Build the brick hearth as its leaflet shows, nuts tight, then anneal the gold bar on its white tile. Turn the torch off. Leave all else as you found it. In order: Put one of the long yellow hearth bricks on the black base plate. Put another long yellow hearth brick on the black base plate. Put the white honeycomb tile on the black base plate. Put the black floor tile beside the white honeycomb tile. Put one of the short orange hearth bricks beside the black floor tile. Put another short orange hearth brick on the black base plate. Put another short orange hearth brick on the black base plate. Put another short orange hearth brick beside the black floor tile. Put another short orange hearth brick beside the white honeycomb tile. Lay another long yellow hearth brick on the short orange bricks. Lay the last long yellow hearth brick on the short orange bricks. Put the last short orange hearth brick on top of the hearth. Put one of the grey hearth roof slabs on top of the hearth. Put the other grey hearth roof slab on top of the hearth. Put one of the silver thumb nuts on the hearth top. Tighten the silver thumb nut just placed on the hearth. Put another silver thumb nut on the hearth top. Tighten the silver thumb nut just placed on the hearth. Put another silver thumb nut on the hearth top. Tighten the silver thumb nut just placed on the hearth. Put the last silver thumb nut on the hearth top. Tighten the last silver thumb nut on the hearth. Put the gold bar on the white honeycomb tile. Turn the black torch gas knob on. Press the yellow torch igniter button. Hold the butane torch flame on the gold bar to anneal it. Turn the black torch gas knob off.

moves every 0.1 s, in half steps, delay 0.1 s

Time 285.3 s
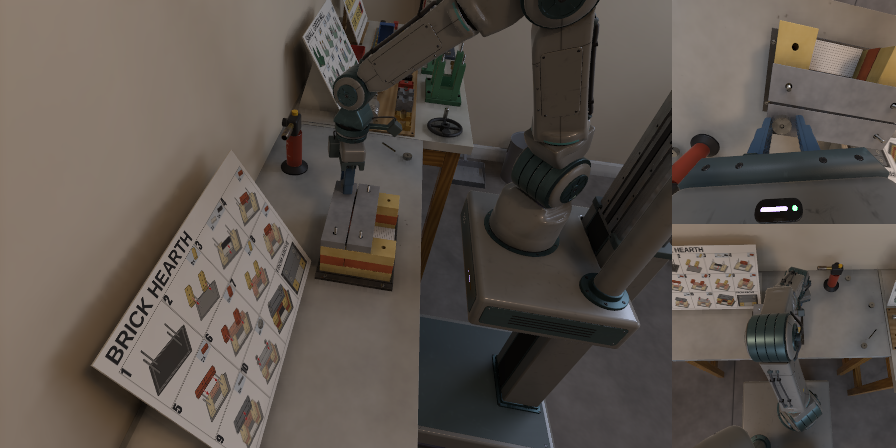C542 R514644438499600500510500401033e577529410

R500500500500452500500
R500500502500410500500
R500500502500384500500
R500500500500380500500
R500500500500380500500
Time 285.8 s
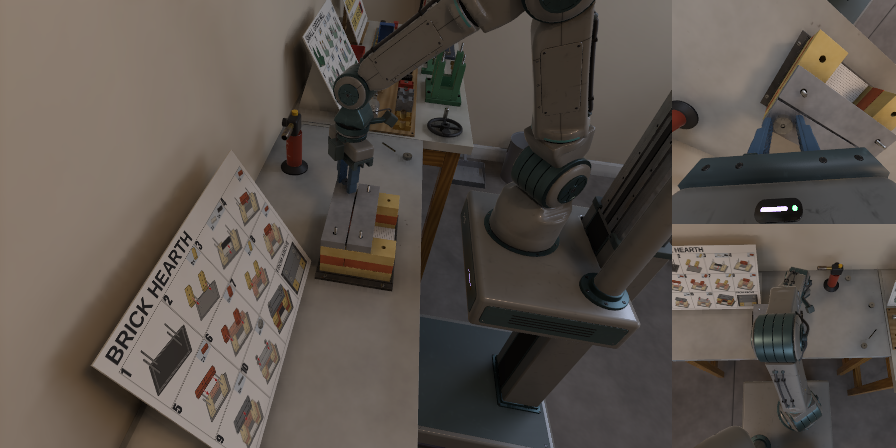C542 R514643438499600500548500413033e578529414

R500500500500380500500
R500500502500380500500
R500500500500380500500
R500500500500378500500
R500500500500378500500
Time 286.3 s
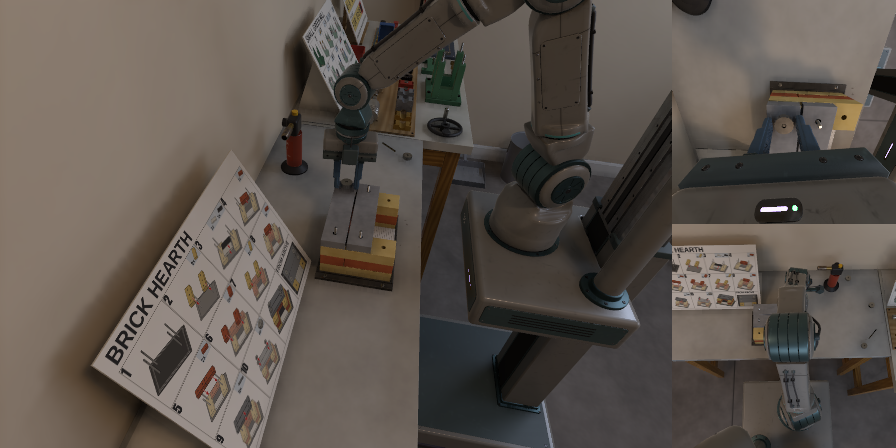C542 R514643438500600500600500508033e579528420

R500500500500380500500
R500500500500380500500
R500500500500380500500
R500500500500380500500
R500500500500380500500
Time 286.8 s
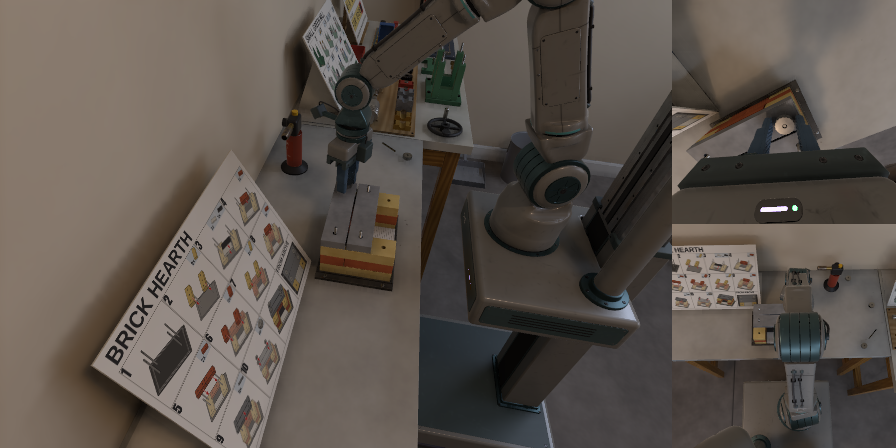C542 R514643438499600500543501590033e580527424

R500500500500378500500
R500500502500378500500
R500500502500380500500
R500500500500380500500
R500500500500380500500
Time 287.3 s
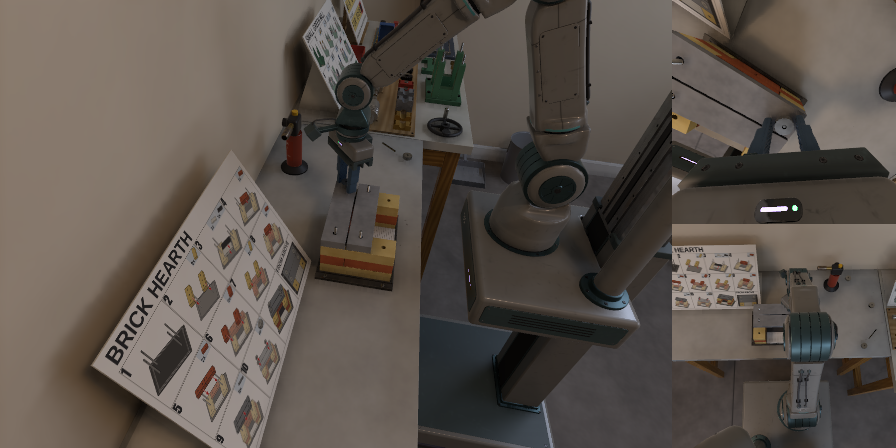C542 R514643438499600499452500587033e581527428

R500500500500380500500
R502500500500380500500
R500500500500378500500
R500500500500378500500
R500500500500380500500
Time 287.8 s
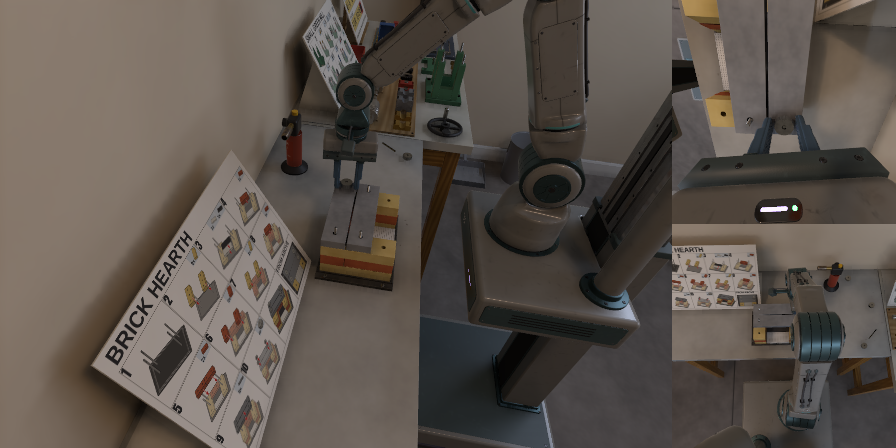C542 R514643438500600499400500492033e581527432

R500500500500388500500
R500500500500426500500
hold
R500500500500494500500
R500500500500500500483
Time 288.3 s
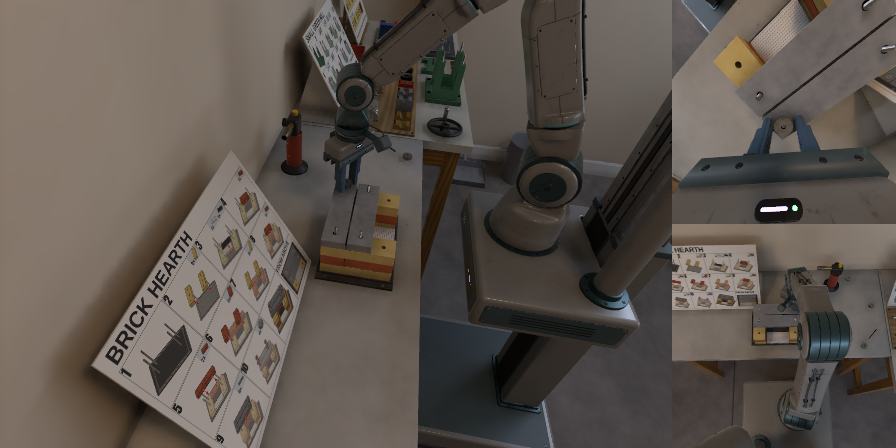C542 R514643438500600500433500426033e581528436

hold
R500502500
hold
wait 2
R500502500500546500500
R500502498500594502500
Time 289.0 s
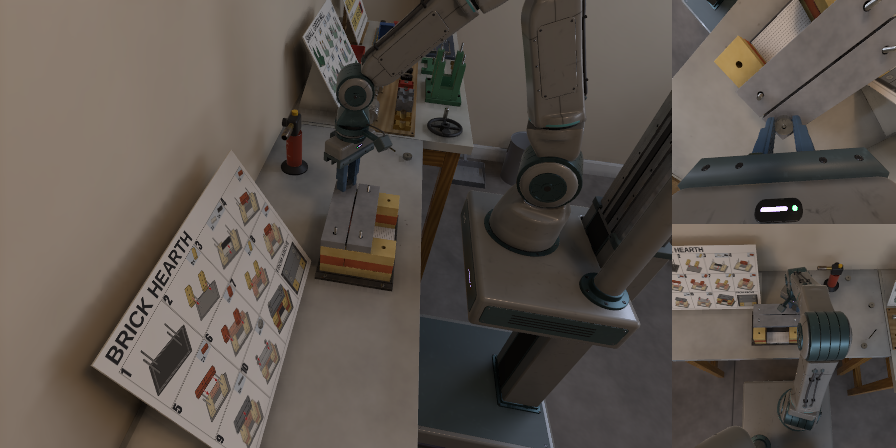C542 R514643438500600500432500427024e581528436

R500502498500620502490
R500502498500620500500
R500502498500620500500
R500502498500622500500
R500502498500622500500
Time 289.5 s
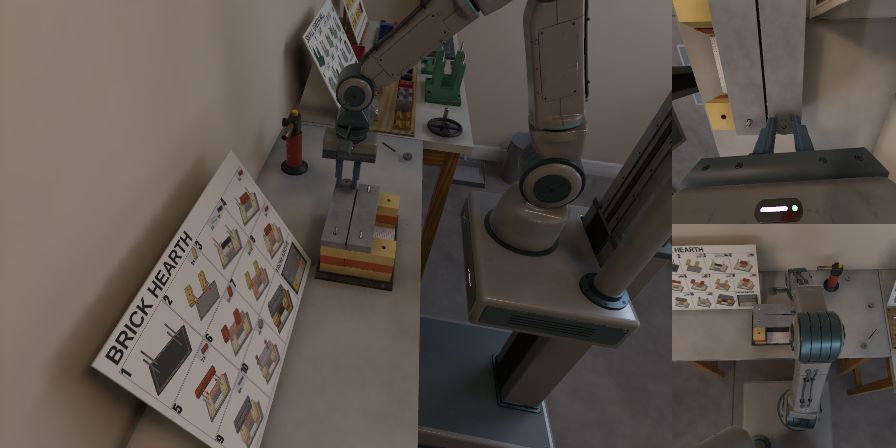C542 R514643438500600500402500519023e581527432

R500500498500622500500
R500500498500622500500
R500500498500622500500
R500500498500620500500e496500476
R500500498500620500500
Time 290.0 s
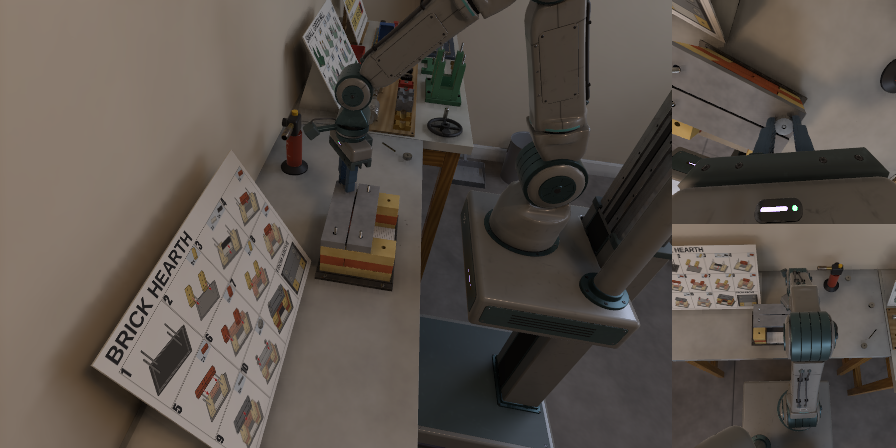C542 R514644438500600500468500595023e580527428

R500500498500620500500
R500500498500622500500
R500500498500622500500
R500500498500620500500
R500500498500620500500
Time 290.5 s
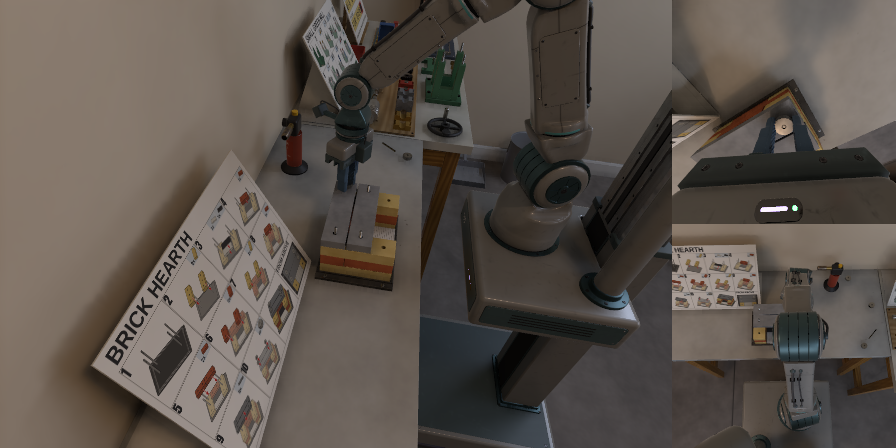C542 R514644438500600500566500575023e579528423

R500500498500620500500
R500500498500622500500
R500500498500622500500
R500500498500620500500
R500500498500620500500
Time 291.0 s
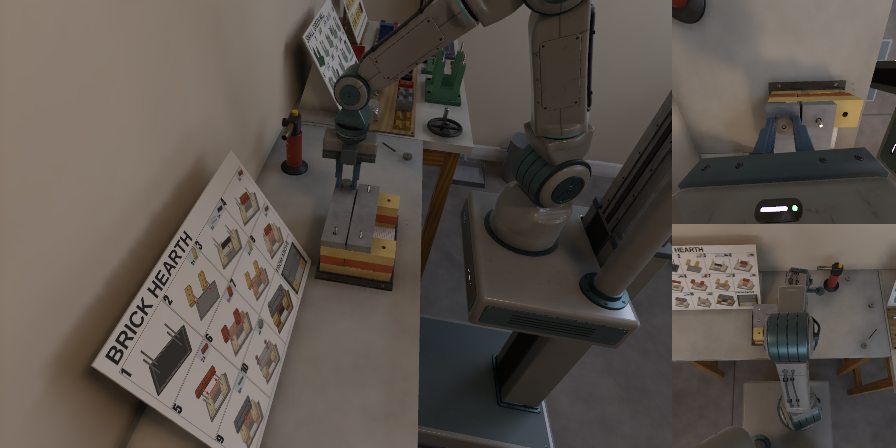C542 R514644438500600500598500480023e579528419

R500500498500620500500
R499500496500620500500
R499498496500620500500
R499498496500614500510
R499498496500576500500
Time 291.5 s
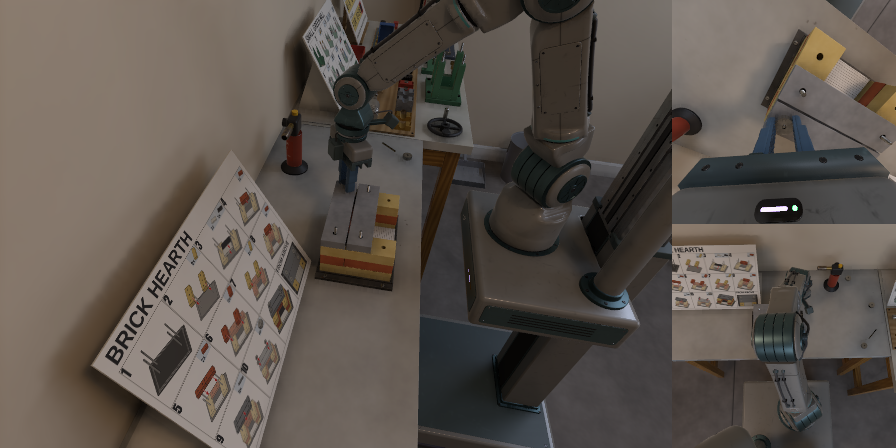C542 R514644439499600500542500409023e578529413

hold
hold
R500500502500492500500
R500500502500454500500
R500500502500410500500
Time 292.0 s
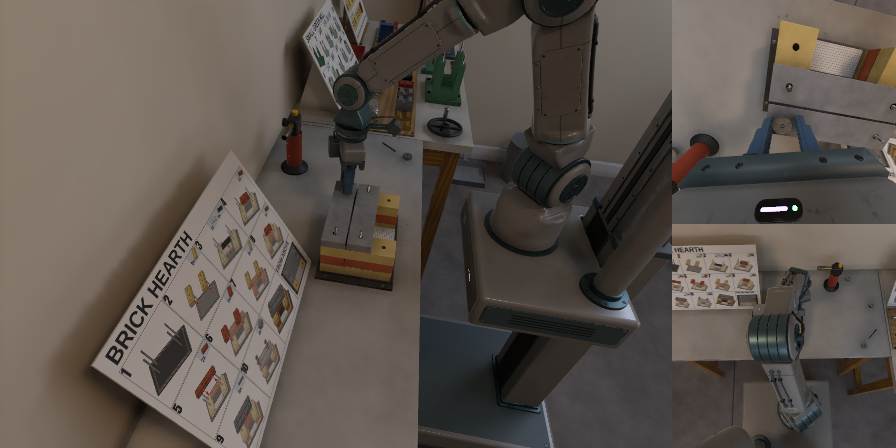C542 R514644438499600500514500401033e577529411

R500500502500384500500
R500500500500380500500
R500500500500380500500
R500500500500380500500
R500500500500378500500
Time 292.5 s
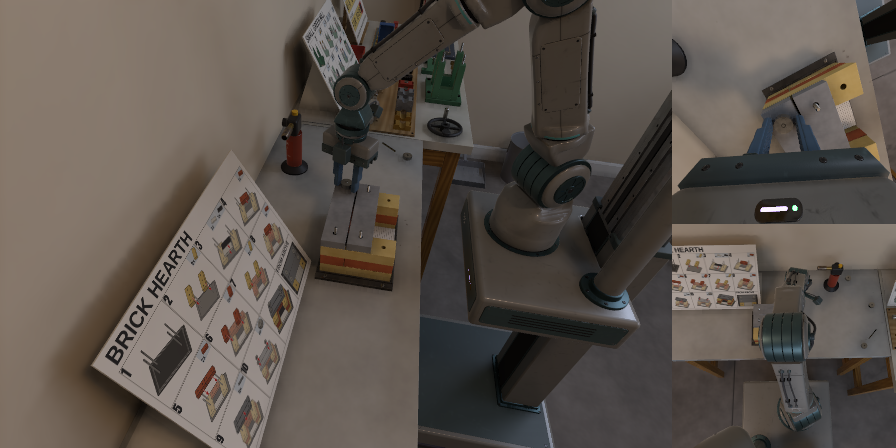C542 R514644438499600500590500457033e578528417

R500500500500378500500
R500500500500380500500
R500500500500380500500
R500500500500380500500
R500500500500380500500
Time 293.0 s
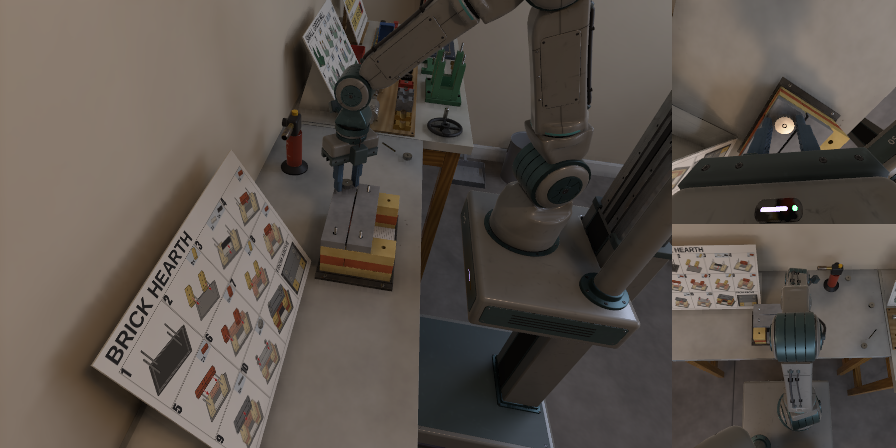C542 R514644438499600500582501557033e579528422

R500500502500380500500
R502500500500378500500
R500500500500378500500
R500500500500380500500
R500500500500380500500
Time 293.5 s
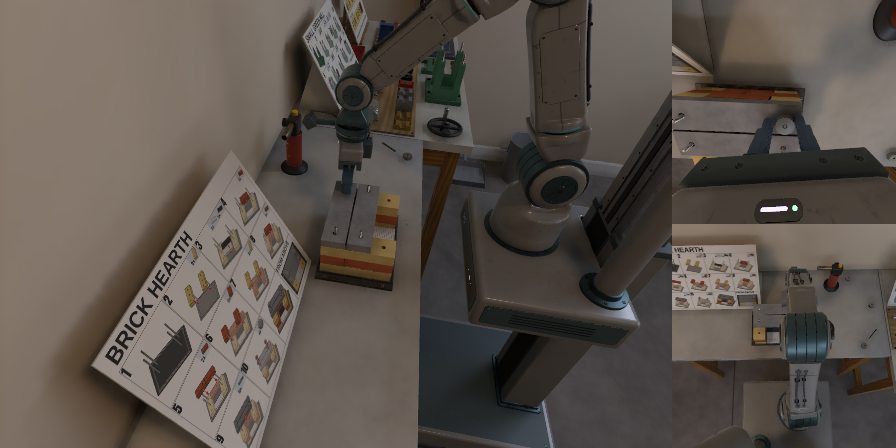C542 R514644438499600499491500600033e580527426

R500500500500380500500
R500500500502380500500
R500500502502380500500
R500500500500378500500
R502500500500378500500
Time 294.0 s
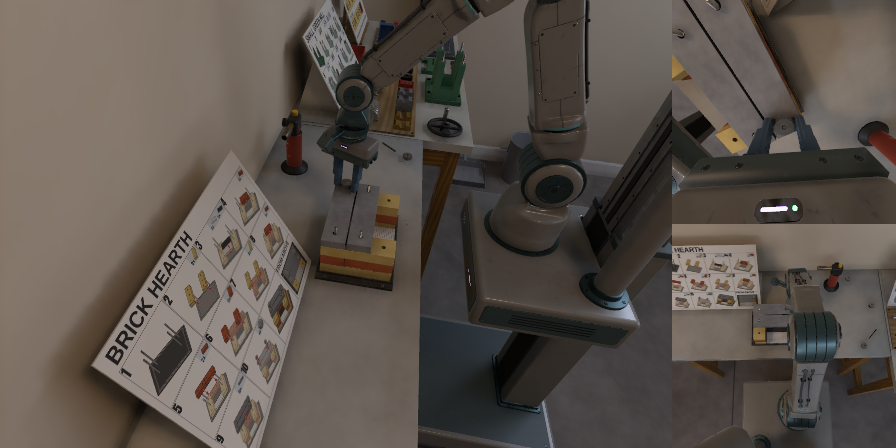C542 R514644438499600500415499552033e581527430

R500500500500380500500
R500500500500380500500
R500500502500380500500
R500500502500388500500e501502508
R500500500500426500500
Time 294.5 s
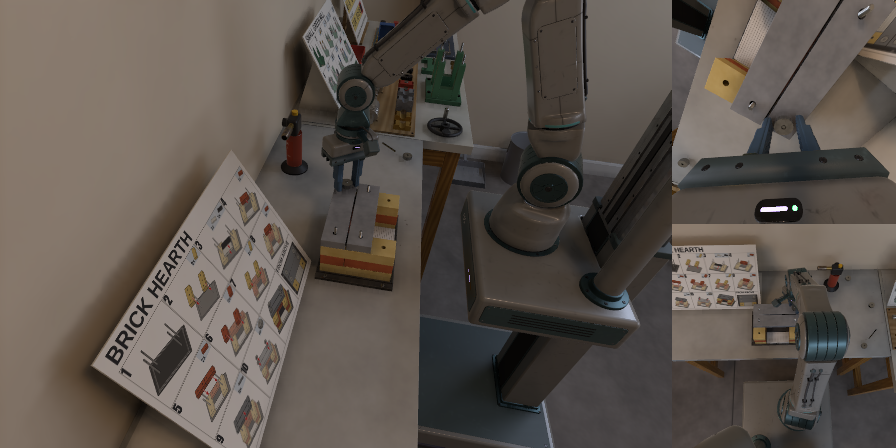C542 R514644438499600500418499443033e581527435

R500500498500468500500
hold
R500500500500500500483
hold
R500502500
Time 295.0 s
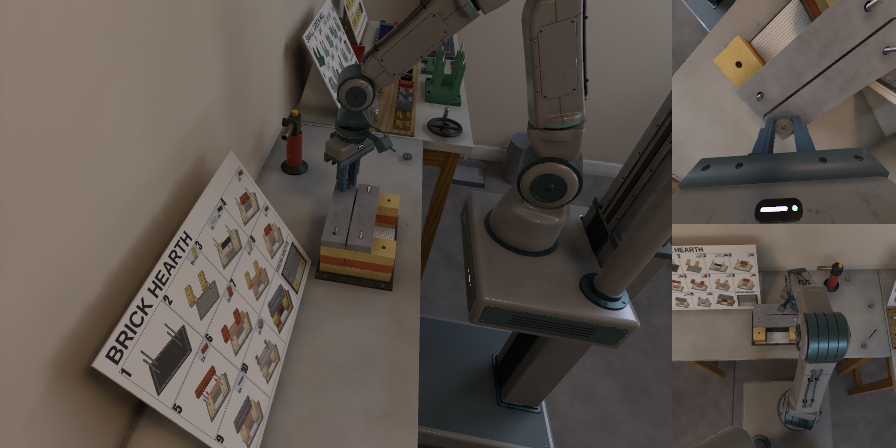C542 R514644438499600500433499426025e581528435

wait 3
R500502500500548500500
R500502500500594500500
R500502500500620500500
R500502500500622500500
R500500500500622500500
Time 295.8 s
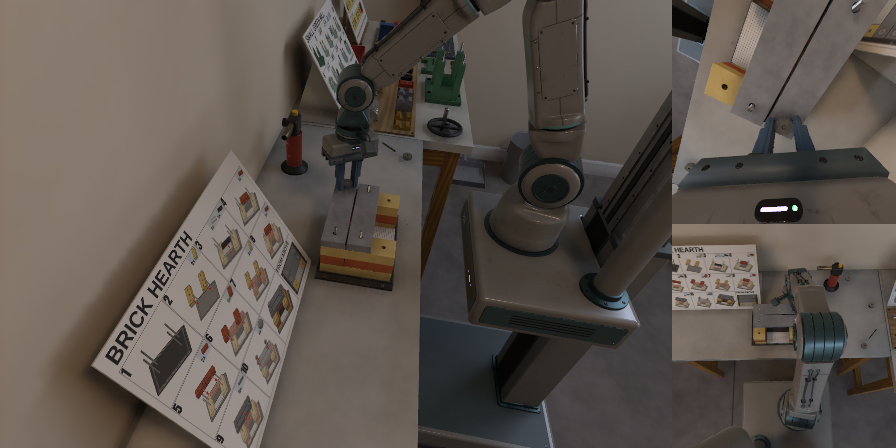C542 R514644438500600500406500467025e581528433

R500500500500622500500
R500500500500622500500
R500500500500622500500
R500500500500620500500
R500500500500620500500
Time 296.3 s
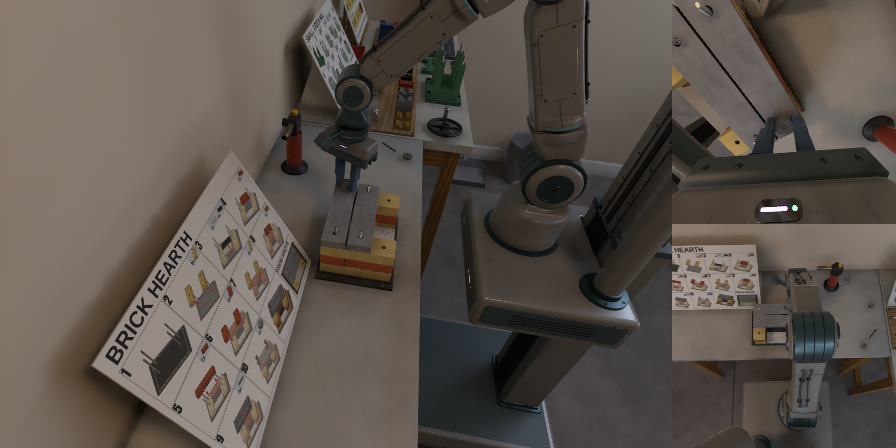C542 R514644438500600500425500566025e580527429

R502500500500620500500
R502500498500622500500
R502500498500622500500
R502500498500620500500
R502500498500620500500
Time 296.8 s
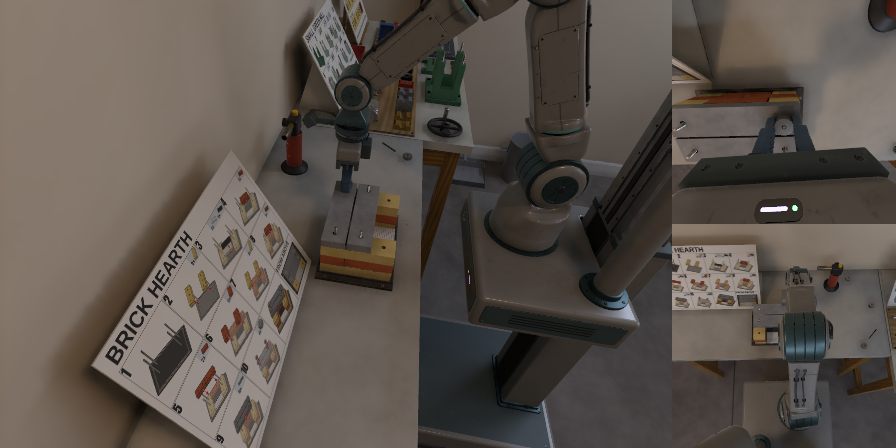C542 R514644438500600500520500598025e580528425

R502500498500620500500
R502500498500620500500
R502500498500620500500
R501500496500622500500e493502475
R499500496498622500500
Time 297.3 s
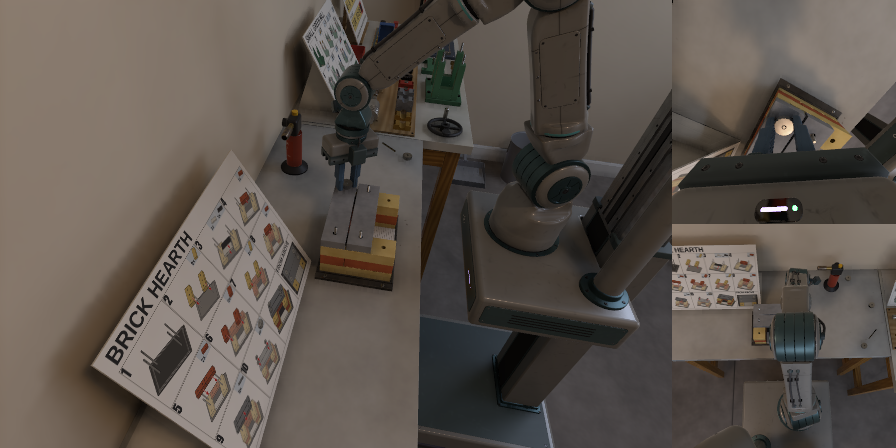C542 R514644439499600500595501532025e579528421

R499500496498620500500
R499500496500620500500
R499498496500620500500
R499498496500620500500
R499498496498620500500
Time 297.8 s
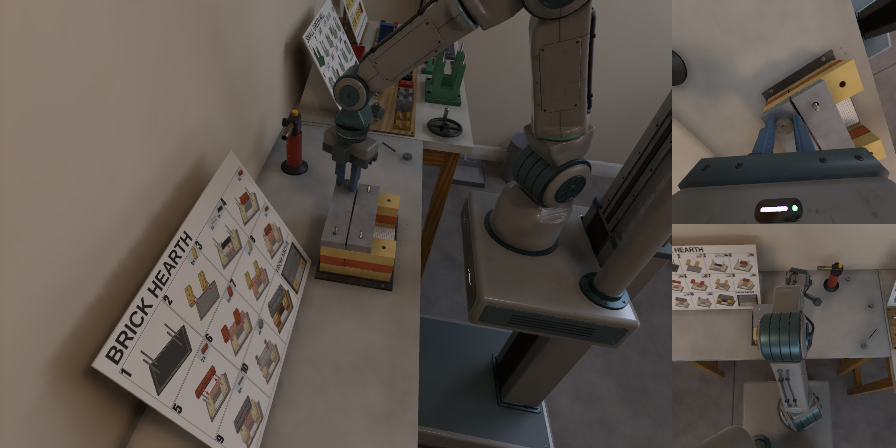C542 R514644439500600500575500434025e578528415

R499498496498614500510
R497498496500574500509
R498498498500532500500
R500500502
R502502502500492500500
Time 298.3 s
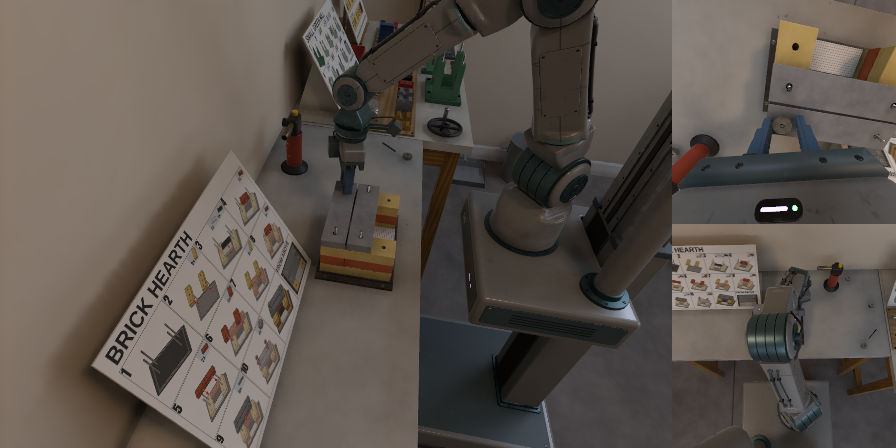C542 R514644438500600500510500401034e577529410

R500500500500452500500
R500500500500410500500
R500500502500384500500
R502500500500380500500
R500500500500380500500
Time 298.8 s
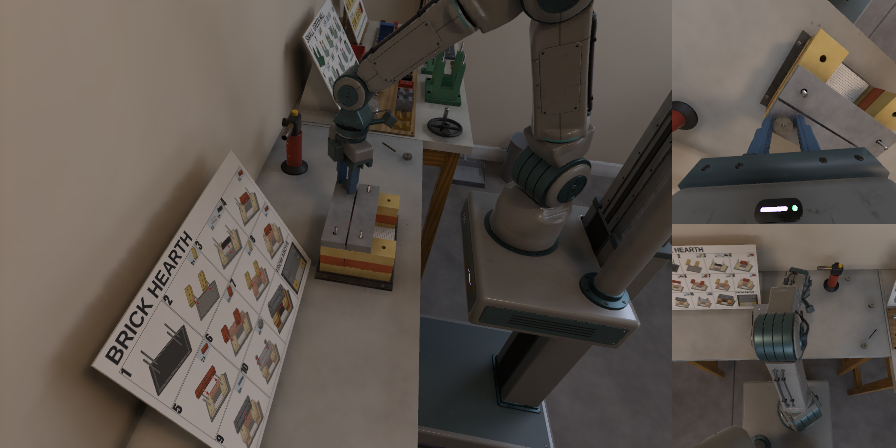C542 R514644438500600500557500418034e578529414

R500500500500380500500
R500500502500378500500
R500500500500378500500
R500500500500380500500
R500500500500380500500
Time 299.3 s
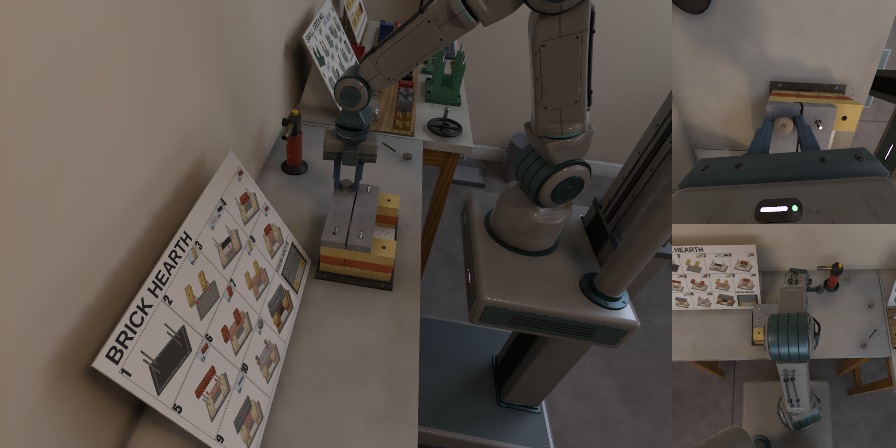C542 R514644438500600500600500509034e579528420

R500500500500380500500
R500500500500380500500
R500500500500380500500
R500498500500380498500
R500498500500378498500
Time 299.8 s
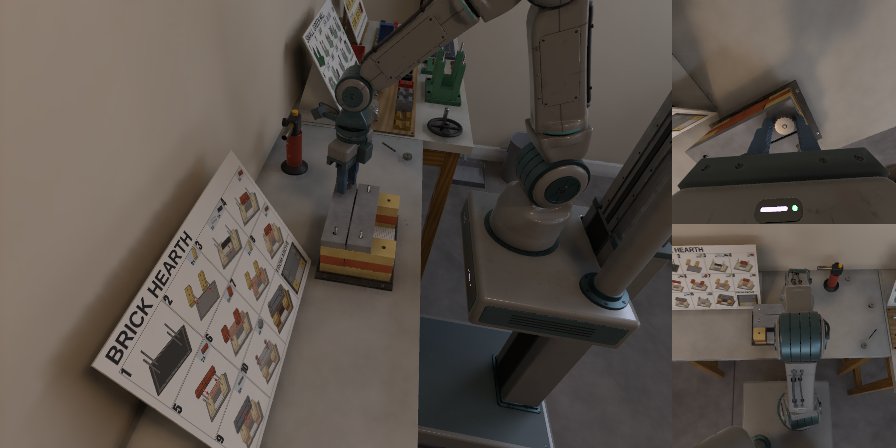C542 R514644438499600500543500590034e580527424

R500500500500378500500
R500502502500380500500
R500500500500380500500
R500500500500380500500
R500500500500380500500
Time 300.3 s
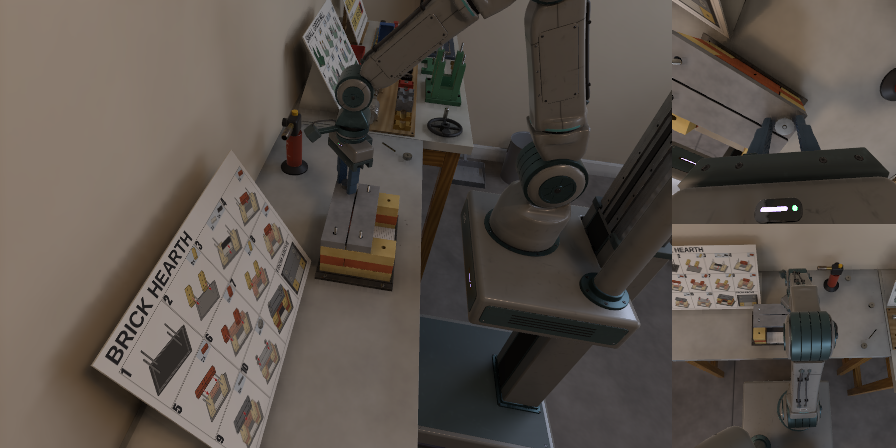C542 R514644438500600500443500582034e580527429

R500500502500380500500
R500500500500378500500
R500500500500378500500
R500500500500380500500
R500500500500380500500
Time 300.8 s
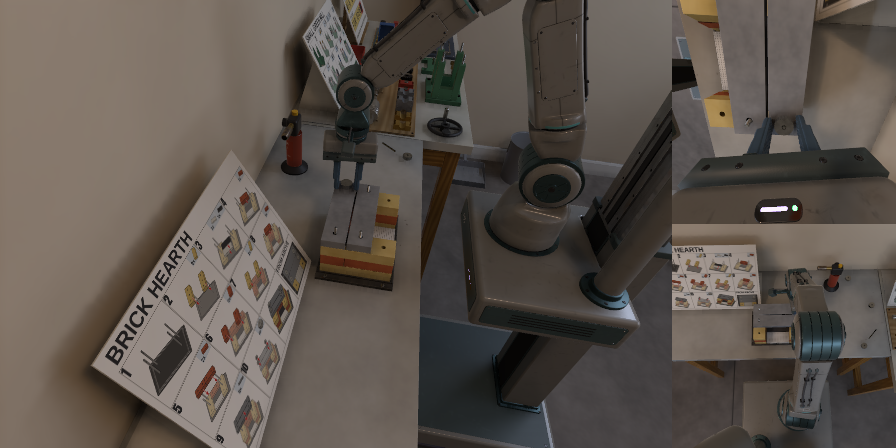C542 R514644438499600500400499491034e581527433

R500500500500388500500
R500500500500426500500
R500500500500468500500
hold
R500500500500500500482e499500492
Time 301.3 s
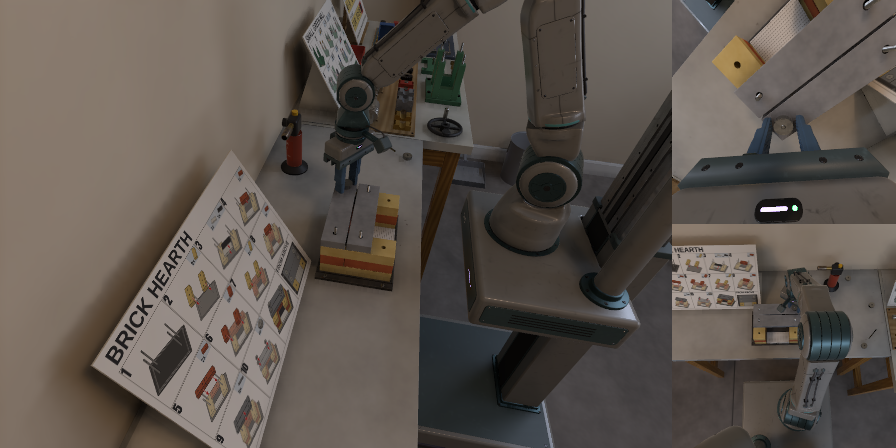C542 R514644438499600500433499426034e581528436

hold
R500502500
hold
hold
hold
R500502500500548500500
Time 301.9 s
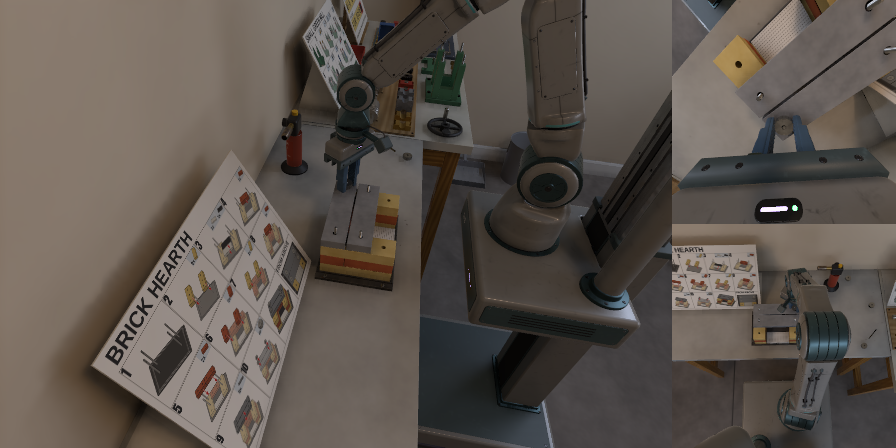C542 R514644438500600500433500426025e581528435

R500502500500594500500
R500502500500620500500
R500502500500622500500
R500500500500622500500
R500500500500622500500
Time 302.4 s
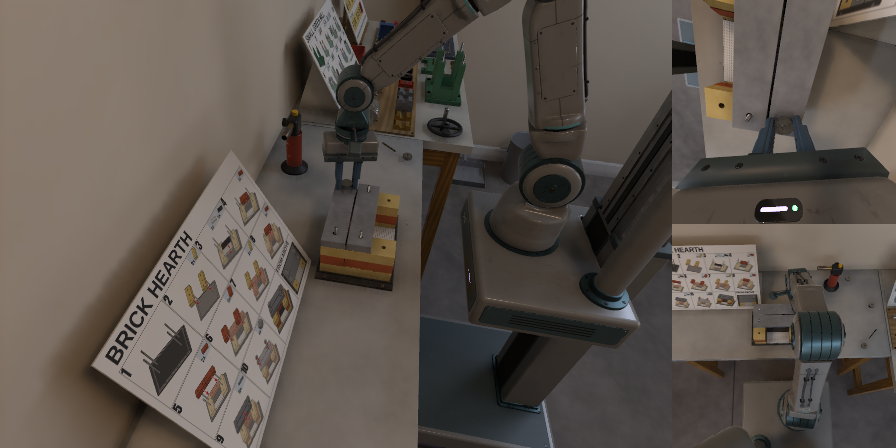C542 R514644438500600500400500498025e581527432

R500500500500622500500
R500500500500622500500
R500500500500622500500
R500500500500622500500
R500500498500620500500
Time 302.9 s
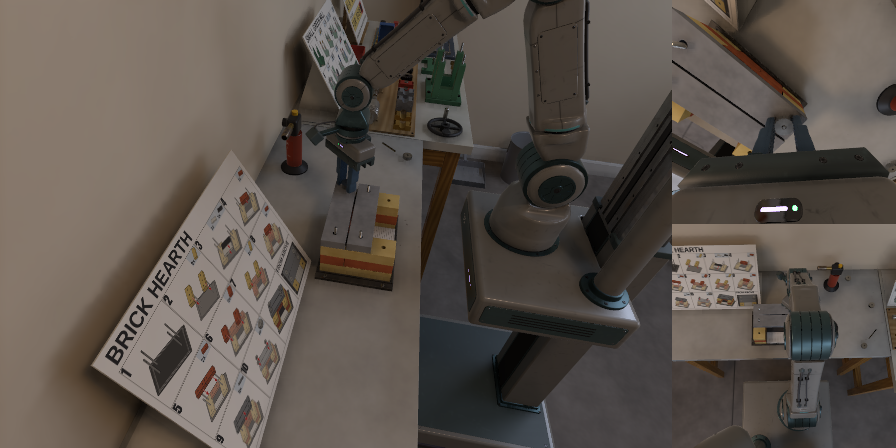C542 R514644438500600499449500586025e580527428

R502500498500620500500
R502500498500620500500
R502500498500622500500
R502500498500622500500
R502500498500620500500
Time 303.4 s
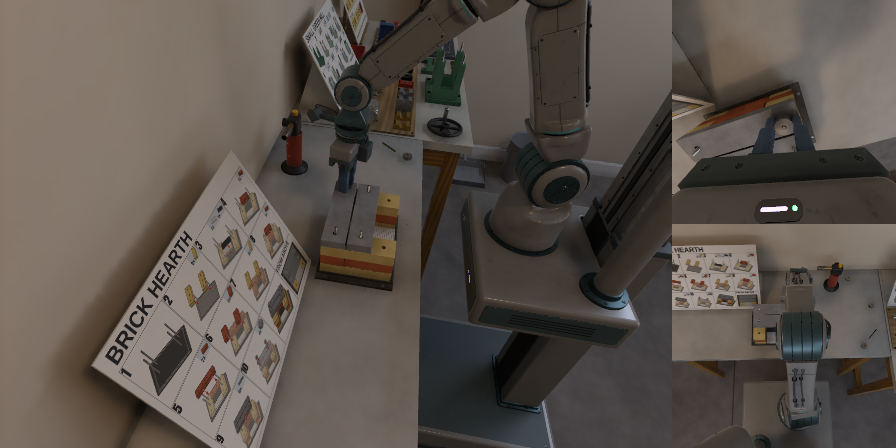C542 R514644438499600499549501587025e579527425

R502500498500620500500
R502500498500620500500
R500500498500620500500
R499500496500620500500e495504472
R499500496500622500500
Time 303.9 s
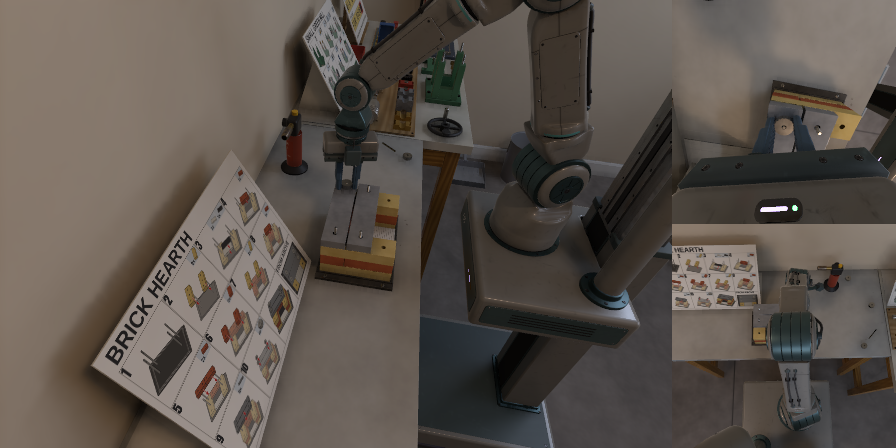C542 R514644439499600500600501502025e579528420

R499498496500622500500
R499498496498620500500
R499498496498620500500
R499498496498620500500
R499498496500614500510
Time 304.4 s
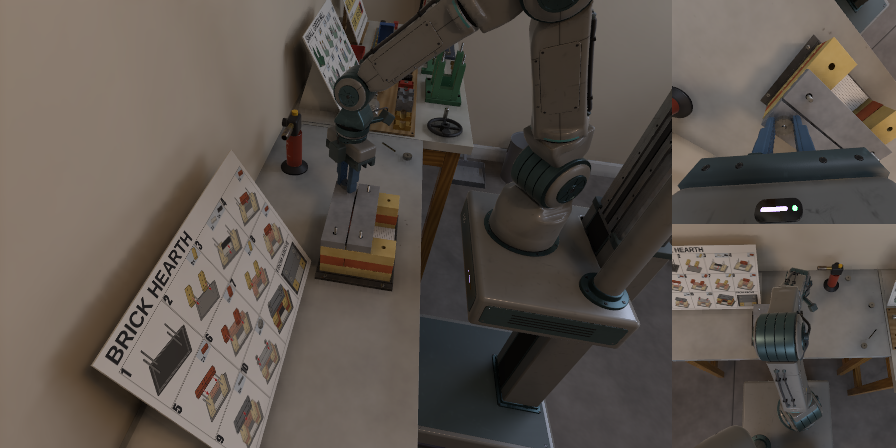C542 R514644439499600500551500414025e578529414

R499498496500574500508
hold
hold
R498500502500494500500
R500500500500454500500
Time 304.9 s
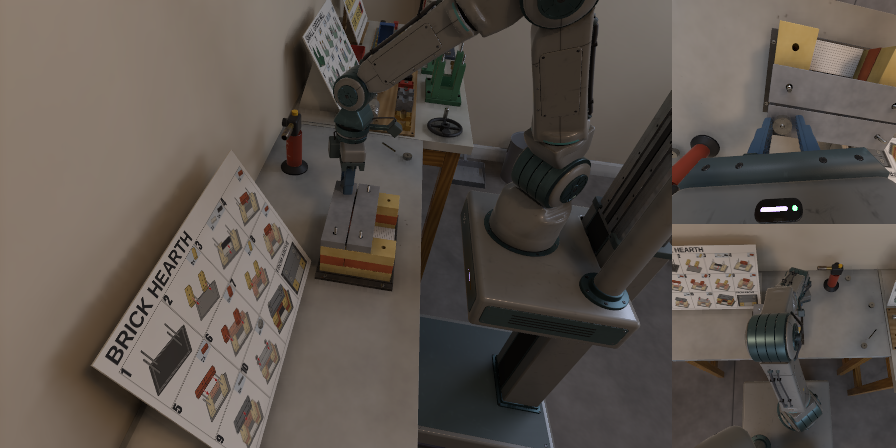C542 R514644438499600500511500401033e577530410

R500500500500410500500
R500500502500384500500
R500500502500380500500
R500500500500380500500
R500500500500380500500
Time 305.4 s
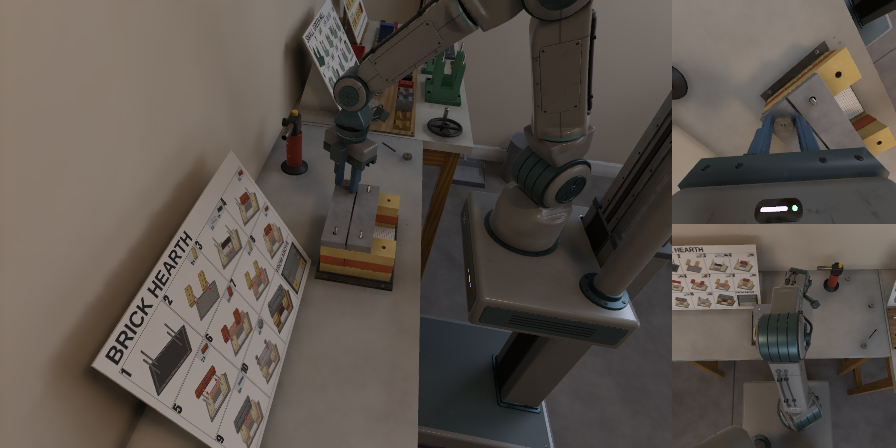C542 R514644438499600500580500440033e578529415

R500500500500380500500
R500500500500380500500
R500500500500378500500
R500500500500378500500
R500500500500380500500
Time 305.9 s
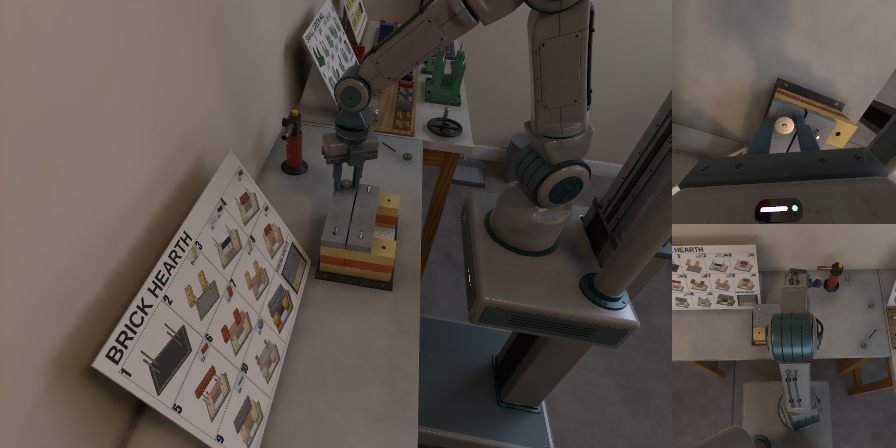C542 R514644438499600500592501539033e579528421

R500500500500380500500
R500500502500380500500
R500500502500380500500
R500500500500380500500
R500500500500380500500
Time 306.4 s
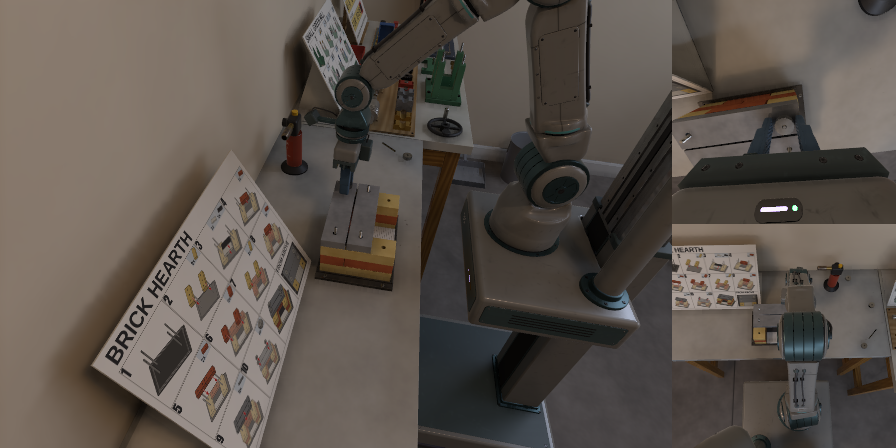C542 R514644438499600500513501599033e580528425

R500500500500380500500
R500500500502378500500
R500500500502378500500
R500500500500380500500
R502500502500380500500
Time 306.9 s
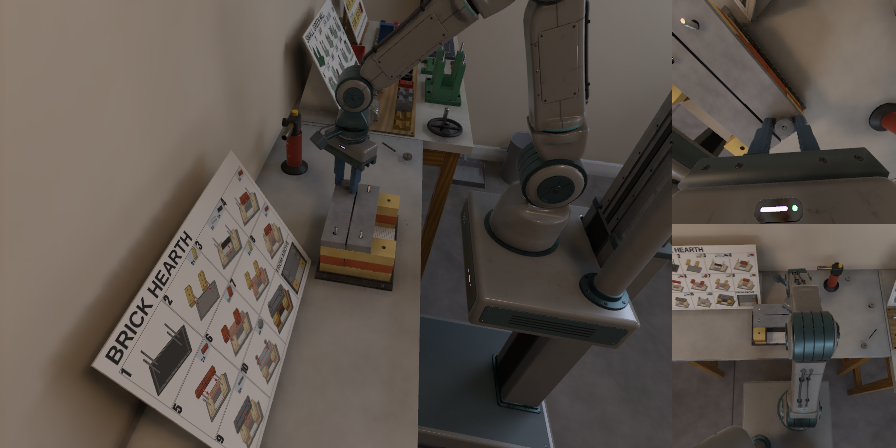C542 R514644438499600500420500560033e580527429

R502500500500380500500
R500500500500380500500
R498500500500380498500
R500500502500378500500
R500500500500378500500
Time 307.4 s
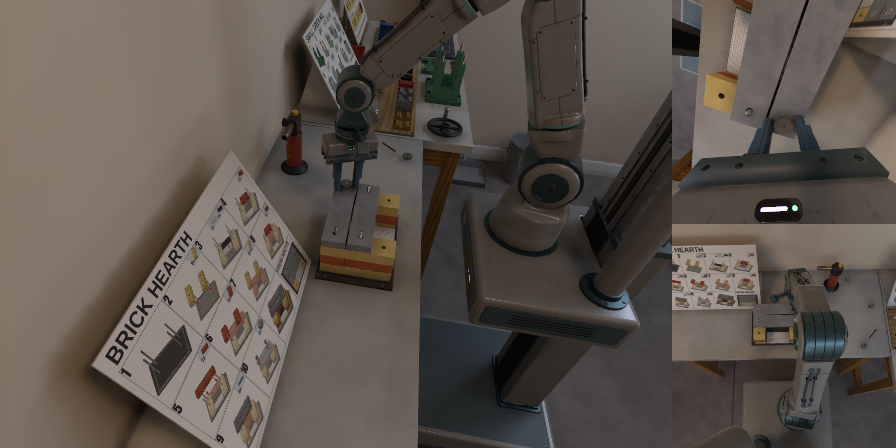C542 R514644438500600500408500462033e581528434

R502500500500380500500
R500500500500388500500
R500500500500426500500
hold
hold
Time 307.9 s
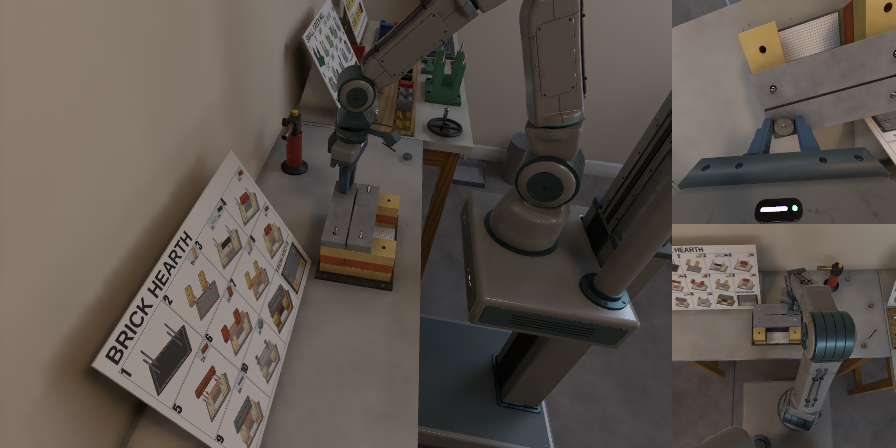C542 R514644438499600500468500405033e581528438

R500500500500500500483
R500502500
hold
hold
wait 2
R500502498500546500500
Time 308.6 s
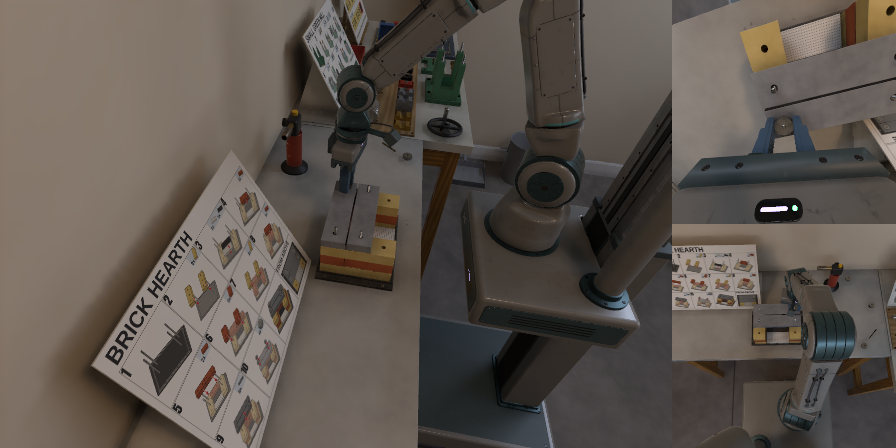C542 R514644438499600500468500405025e581528438

R500502498500594500500
R500502498500620500500
R500502498500622500500e495498474
R500502498500622500500
R500502498500622500500
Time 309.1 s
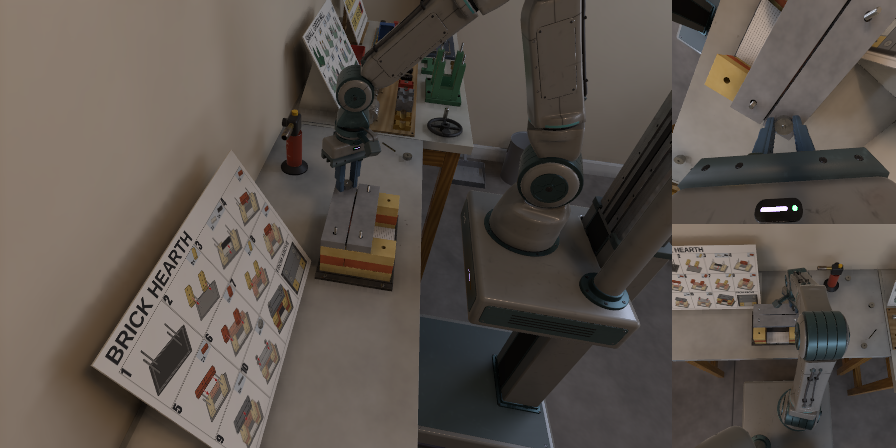C542 R514644438500600500409500458025e581528434

R500502498500622502500
R500500498500622502500
R500500498500624500500
R500500498500624500500
R500500498500622500500
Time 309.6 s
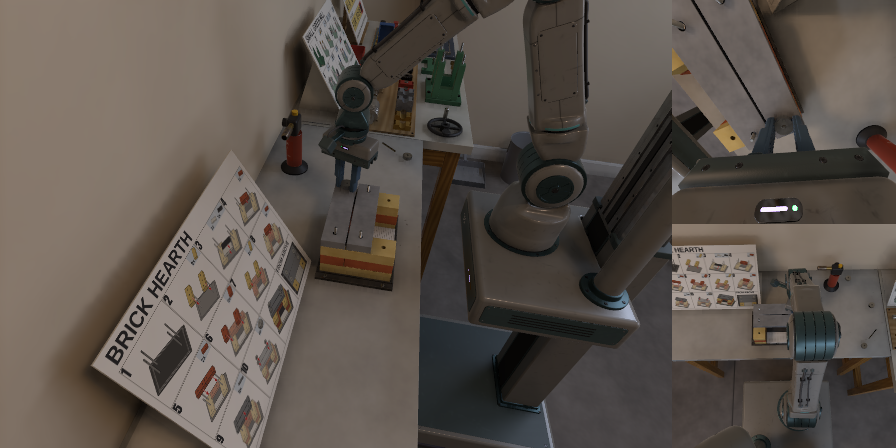C542 R514644438500600500418500557025e580528430

R500500498500622500500
R500500498500622502500
R500500498500622502500
R500500498500622500500
R500500498500622500500
